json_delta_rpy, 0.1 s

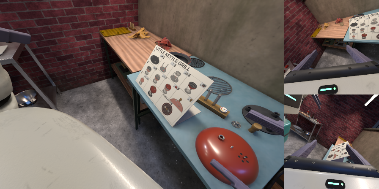R 339 -49 271, 24 97 -7, 91 -19 37, 128. L 186 528 436, 80 33 -50, 15 -92 -37, 128. Base. Head 37 45. Camera 135 49 510, 57 43 -71, 60 -80 0

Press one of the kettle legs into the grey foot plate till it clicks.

{"base": {"forward": 7.1, "left": 0.2, "turn_left": 3.2}}
